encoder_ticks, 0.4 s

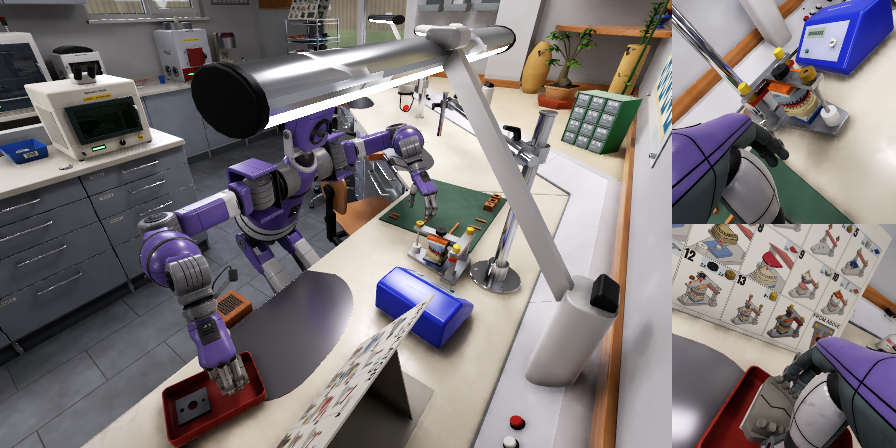R joints 125 97 -80 89 81 -65 14, 455 -596 66, 0 0 -100, 94 -35 0, 54, tips 15 14 124, 24 85 126, 6 79 125, -10 43 56. L joints 140 71 -90 127 82 -68 38, 477 200 92, 0 0 -100, -92 38 0, 75, tips 15 -1 125, 24 -92 126, 6 -92 126, -10 -40 66. Torso joints 311. Base. Camera 889 -763 690, -54 64 -54, 78 63 -2
3475,3151,1133,3061,2975,1308,2203,54,15,14,124,24,85,126,6,79,125,-10,43,56,3637,2856,1025,3497,2977,1269,2476,75,15,-1,125,24,-92,126,6,-92,126,-10,-40,66,311,0,0,2048

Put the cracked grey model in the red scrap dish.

3456,3157,1115,3068,2970,1343,2217,39,17,43,117,23,70,125,6,65,122,-10,43,56,3637,2856,1025,3498,2977,1269,2476,75,16,-1,125,24,-92,126,6,-92,126,-10,-40,65,311,0,0,2048
